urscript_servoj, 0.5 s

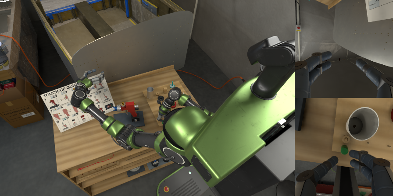R joints -24 3 106 37 -92 117, 437 13 956, 0 0 -100, 8 -100 0, 23, tips 0 -20 146, 12 19 146, -12 20 147. L joints 23 38 70 67 -53 -154, 792 285 1248, 42 -90 -11, 91 42 -4, 51, tips 0 34 145, 12 -33 146, -12 -34 146. Torso joints 736. Base. Camera -84 457 2066, 52 -32 -79, -53 -85 -1
servoj([-0.4262, 0.0542, 1.8451, 0.6457, -1.6084, 2.0438]) # right
rq_move(209) # right
set_thumb([0.000, -0.020, 0.146]) # right
set_index([0.012, 0.019, 0.146]) # right
set_middle([-0.012, 0.020, 0.147]) # right
servoj([0.4019, 0.6672, 1.2192, 1.1770, -0.9268, -2.6947]) # left
rq_move(153) # left
set_thumb([0.000, 0.034, 0.145]) # left
set_index([0.012, -0.033, 0.146]) # left
set_middle([-0.012, -0.034, 0.146]) # left
set_torso([0.736])
set_base([0.000, 0.000, 0.0000])

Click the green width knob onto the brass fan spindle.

servoj([-0.4201, 0.0532, 1.8068, 0.6475, -1.5783, 2.0124]) # right
rq_move(208) # right
set_index([0.012, -0.034, 0.146]) # left
set_middle([-0.012, -0.033, 0.146]) # left
set_base([0.000, 0.000, -0.0002])
